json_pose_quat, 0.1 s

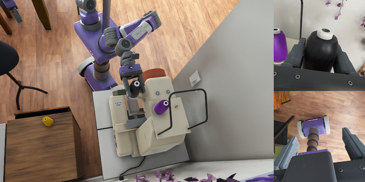R 484 -173 571, 0 0 -100, 0 -100 0, 94. L 241 648 768, 32 94 -8, 95 -32 0, 56. Camera 531 816 1513, -36 -21 -91, -79 58 18
{"right": {"position": [0.484, -0.173, 0.571], "rotation": [0.000, -1.000, 0.000, 0.000], "gripper": 0.094}, "left": {"position": [0.241, 0.648, 0.768], "rotation": [0.393, -0.598, -0.428, -0.552], "gripper": 0.056}}

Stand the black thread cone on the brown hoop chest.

{"left": {"position": [0.294, 0.629, 0.767], "rotation": [0.381, -0.607, -0.415, -0.560], "gripper": 0.044}}
